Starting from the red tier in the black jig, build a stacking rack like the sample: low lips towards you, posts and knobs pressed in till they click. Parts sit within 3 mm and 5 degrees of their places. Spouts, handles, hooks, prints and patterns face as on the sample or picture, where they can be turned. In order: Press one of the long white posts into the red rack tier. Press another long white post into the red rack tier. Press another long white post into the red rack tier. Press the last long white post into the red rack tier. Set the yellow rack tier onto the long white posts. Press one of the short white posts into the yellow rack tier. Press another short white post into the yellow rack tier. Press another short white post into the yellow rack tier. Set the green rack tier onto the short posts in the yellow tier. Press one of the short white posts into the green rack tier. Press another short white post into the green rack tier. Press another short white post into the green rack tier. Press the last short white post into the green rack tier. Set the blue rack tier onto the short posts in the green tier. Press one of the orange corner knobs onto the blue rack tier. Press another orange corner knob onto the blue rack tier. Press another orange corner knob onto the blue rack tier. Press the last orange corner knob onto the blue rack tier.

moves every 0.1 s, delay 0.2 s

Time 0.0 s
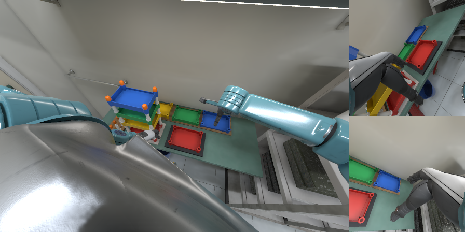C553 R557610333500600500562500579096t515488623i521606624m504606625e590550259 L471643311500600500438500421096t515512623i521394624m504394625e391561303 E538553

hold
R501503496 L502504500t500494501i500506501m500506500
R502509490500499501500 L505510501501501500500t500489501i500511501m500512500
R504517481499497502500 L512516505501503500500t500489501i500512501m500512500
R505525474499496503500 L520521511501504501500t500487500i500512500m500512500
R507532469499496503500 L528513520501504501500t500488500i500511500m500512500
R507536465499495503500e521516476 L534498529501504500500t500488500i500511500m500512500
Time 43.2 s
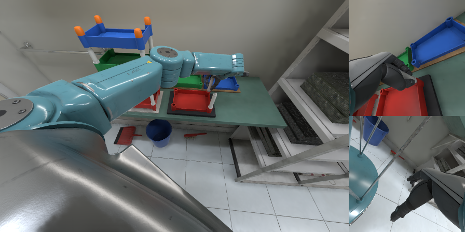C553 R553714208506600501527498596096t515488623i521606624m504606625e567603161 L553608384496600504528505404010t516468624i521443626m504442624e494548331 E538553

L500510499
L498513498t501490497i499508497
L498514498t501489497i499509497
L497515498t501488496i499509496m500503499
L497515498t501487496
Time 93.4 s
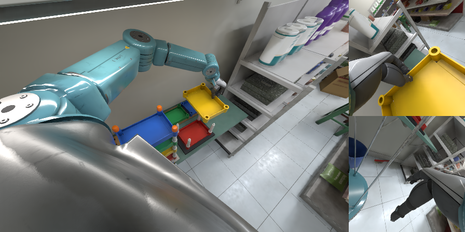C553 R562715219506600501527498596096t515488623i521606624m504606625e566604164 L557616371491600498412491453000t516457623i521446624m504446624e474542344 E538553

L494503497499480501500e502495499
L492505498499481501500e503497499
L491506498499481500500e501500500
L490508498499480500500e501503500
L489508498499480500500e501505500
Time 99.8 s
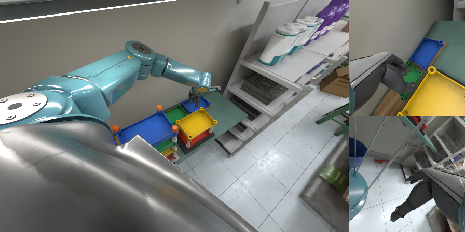C553 R562715219506600501527498596096t515488623i521606624m504606625e566604164 L534631377506598482520481404034t515478624i521429626m504429626e471548344 E538553

L509480518499520500500
L507480517500520500500
L505481516500520500500e501491501
L504482515500519500500
L503481513500519500500
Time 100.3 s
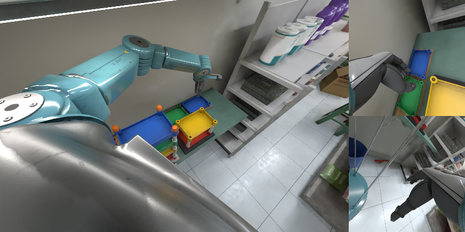C553 R562715219506600501527498596096t515488623i521606624m504606625e566604164 L538621386499598479488479403034t515478624i521429626m504429626e471546344 E538553

L501482512500520500500
L499482511501520500500
L499482509501520499500
L498482507501519499500
L496482506501519499500
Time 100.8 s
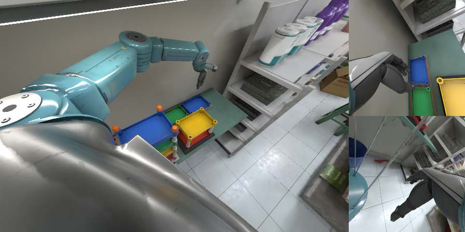C553 R562715219506600501527498596096t515488623i521606624m504606625e566604164 L539611394491598481451479415034t515478624i521429626m504429626e470543345 E538553

L494482504501520499500
L493482503501520499500
L492482503501519499500
L492482502501519499500
L491484500500518498500
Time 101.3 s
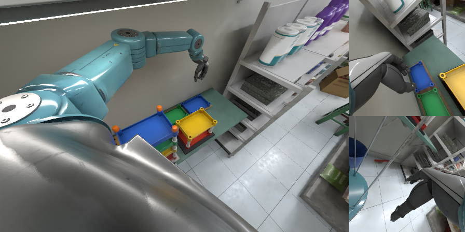C553 R562715219506600501527498596096t515488623i521606624m504606625e566604164 L536601397488598487424482438034t515478624i521429626m504429626e466541345 E538553

L492487499500515498500
L494490499500511499500
L496493500500508499500
L498496500
L499499500500501500500
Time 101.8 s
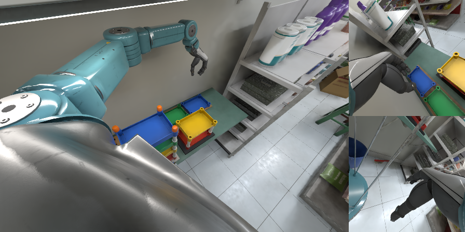C553 R562715219506600501527498596096t515488623i521606624m504606625e566604164 L532594397488599491410485459034t515478624i521429626m504429626e463540346 E538553

hold
hold
B500499502
B501496507
B503492515
B505488524
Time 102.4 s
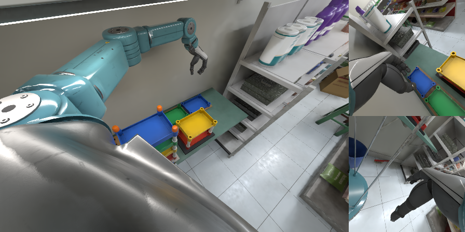C553 R562715219506600501527498596096t515488623i521606624m504606625e567604164 L532593397488599492408486463034t515478624i521429626m504429626e462540345 E538553

B507484532
B509481539
B511477545
B512474552
B513471558
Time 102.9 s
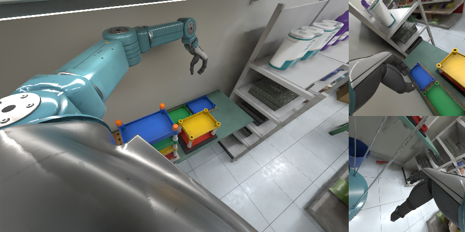C553 R562715219506600501527498596096t515488623i521606624m504606625e566604164 L532593397488599492408486463034t515478624i521429626m504429626e462540346 E538553

B515469564
B516467568
B517465572
B518463575
B519462578
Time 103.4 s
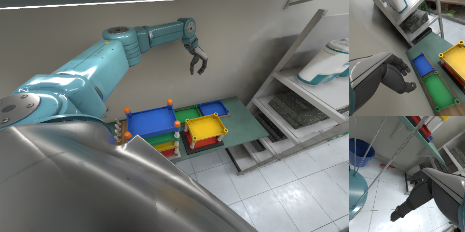C553 R562715219506600501527498596096t515488623i521606624m504606625e566604164 L532593397488599492408486463034t515478624i521429626m504429626e462540346 E538553

B519461580
B520460581
B520460581
B519461580
B519462578
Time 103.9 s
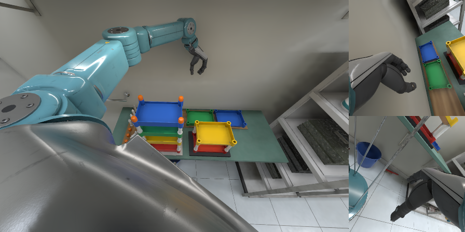C553 R562715219506600501527498596096t515488623i521606624m504606625e566604164 L532593397488599492408486463034t515478624i521429626m504429626e462540346 E538553

B518463576
B517464573
B516466569
B516468564
B514471559
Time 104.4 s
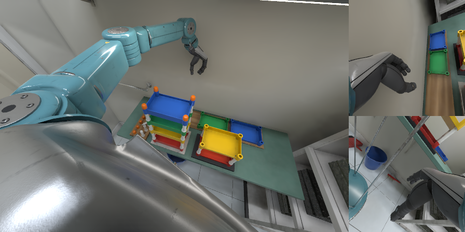C553 R562715219506600501527498596096t515488623i521606624m504606625e569604165 L532593397488599492408486463034t515478624i521429626m504429626e461540344 E538553

B512474554
B511477547
B509480540
B507484533
B505487526
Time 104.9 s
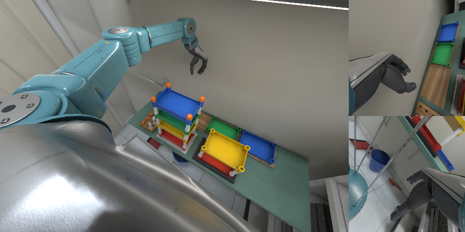C553 R562715219506600501527498596096t515488623i521606624m504606625e566604164 L532593397488599492408486463034t515478624i521429626m504429626e462540346 E538553

B504491518
B502495509
hold
hold
hold
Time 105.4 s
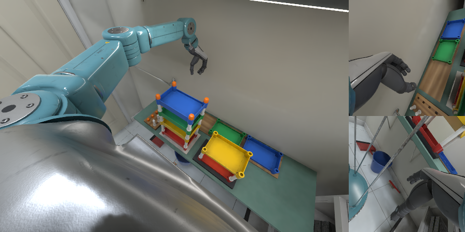C553 R562715219506600501527498596096t515488623i521606624m504606625e566604164 L532593397488599492408486463034t515478624i521429626m504429626e462540346 E538553

R500503500e499503500 L500503500e500508500
R500509500e499509500 L501509500e500520500
R500516500e499516499 L501517500e500529500
R500522500e499521500 L500523500e501534500
R500527500e498524504 L500527500e501537500
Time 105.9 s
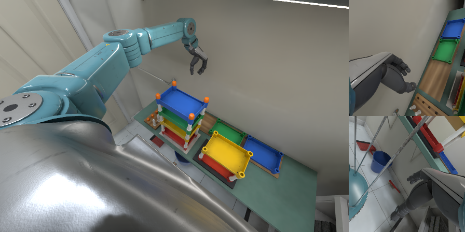C553 R562715219506600501527498596096t515488623i521606624m504606625e565604164 L532594397488599492408486463034t515478624i521429626m504429626e462542346 E538553

R500527500e499524506 L500527500e501535500
R500524500e500522503 L500524500e501531500
R500521500e500521500 L500521500e501528501
R500521499e500520499 L500521500e501527501
R500521499e501520500 L500521500e501527501
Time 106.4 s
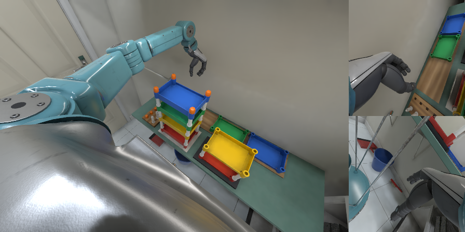C553 R561717218506600501527498596096t515488623i521606624m504606625e564606165 L531595396488599492408486463034t515478624i521429626m504429626e462551345 E538553

R500520500e501520500 L500520500e500527501
R500520500e501520501 L500521500e500528501
R500521500e501520501 L500521500e501528501
R500521500e501521501 L500520500e501528501
R500520500e502520500 L500520500e501528501
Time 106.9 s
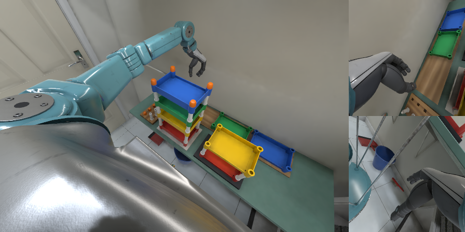C553 R560717216506600501527498596096t515488623i521606624m504606625e563606164 L530596394488599492408486463034t515478624i521429626m504429626e461554344 E538553

R501517500e502519498 L500517500e501527501
R501512501e502515494 L500511499e502524501
Le502515500
L500500500
L500500501
